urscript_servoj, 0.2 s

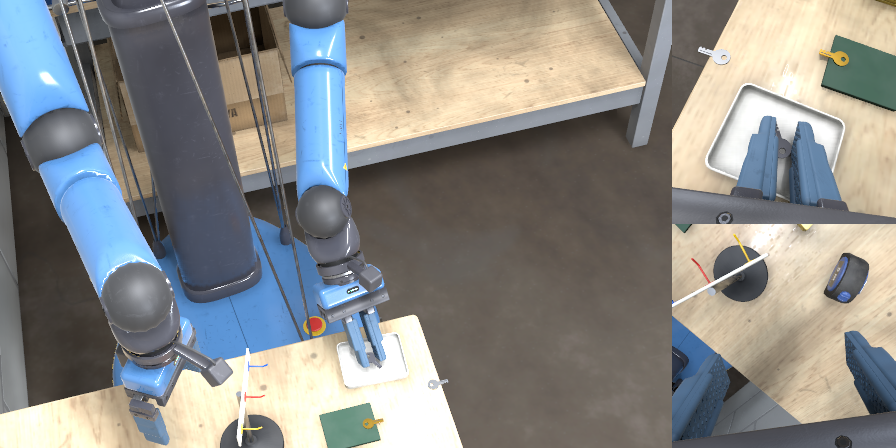R joints -6 28 80 0 -107 134, 594 -161 222, 0 0 -100, 78 -62 0, 94. L joints -19 -3 76 -25 -36 -142, 515 123 24, 65 4 -76, 6 -100 0, 15. Torso joints 845. Camera 1313 -137 1433, -59 17 -79, 34 94 -6
servoj([-0.1058, 0.4862, 1.3880, 0.0000, -1.8714, 2.3452]) # right
rq_move(0) # right
servoj([-0.3363, -0.0606, 1.3206, -0.4371, -0.6296, -2.4757]) # left
rq_move(213) # left
set_torso([0.845])

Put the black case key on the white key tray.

servoj([-0.3348, -0.0599, 1.3192, -0.4359, -0.6282, -2.4776]) # left
rq_move(178) # left
